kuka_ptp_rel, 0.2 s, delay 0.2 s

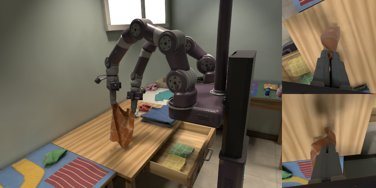R joints -20 45 16 92 44 28 -115, 451 28 996, -3 34 -94, -100 -9 0, 2. L joints -5 15 41 77 -8 46 -113, 481 174 1108, 2 10 -99, 83 -55 -4, 7. Torso joints 855. Base. Camera -225 917 1485, 53 -78 -32, -84 -54 -7

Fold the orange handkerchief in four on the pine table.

R: PTP_REL {A1 -0.98, A2 -0.58, A3 -2.35, A4 0.57, A5 -11.76, A6 1.34, A7 12.53}
R: GRIP(0.0)
L: PTP_REL {A1 -0.66, A2 0.20, A3 0.92, A4 -0.13, A5 -2.62, A6 -0.82, A7 8.77}
L: GRIP(4.6)
